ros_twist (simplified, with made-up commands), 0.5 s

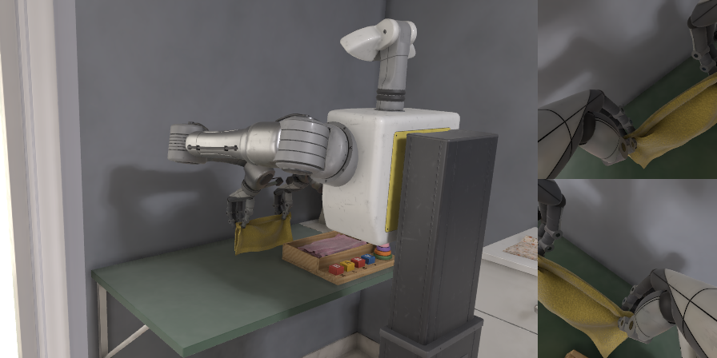R 652 -239 142, -1 0 -100, 100 -2 -1, 3, tips 18 45 133, 24 64 136, 6 64 135, -12 58 132. L 655 -53 143, -1 0 -100, -100 2 1, 4, tips 18 -44 132, 25 -64 135, 7 -66 134, -11 -60 132. Base. Camera -642 957 669, 74 -64 -22, -65 -76 4

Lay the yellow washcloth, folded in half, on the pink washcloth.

right_twist: {linear: {x: -0.019, y: -0.158, z: -0.007}, angular: {x: 0.01, y: 0.00, z: 0.00}}
right_gripper: {position: 0.000}
right_thumb: {thumb_x: 0.000, thumb_y: 0.001, thumb_z: -0.002}
right_index: {index_x: 0.000, index_y: 0.000, index_z: 0.000}
right_middle: {middle_x: 0.000, middle_y: 0.000, middle_z: 0.000}
right_ring: {ring_x: 0.000, ring_y: 0.000, ring_z: 0.000}
left_twist: {linear: {x: -0.020, y: -0.159, z: -0.008}, angular: {x: 0.00, y: -0.01, z: 0.02}}
left_gripper: {position: 0.000}
left_thumb: {thumb_x: 0.000, thumb_y: 0.000, thumb_z: 0.000}
left_index: {index_x: 0.000, index_y: 0.000, index_z: 0.000}
left_middle: {middle_x: 0.000, middle_y: 0.000, middle_z: 0.000}
left_ring: {ring_x: 0.000, ring_y: 0.000, ring_z: 0.000}
cmd_vel: {linear: {x: 0.000, y: 0.000}, angular: {z: 0.000}}
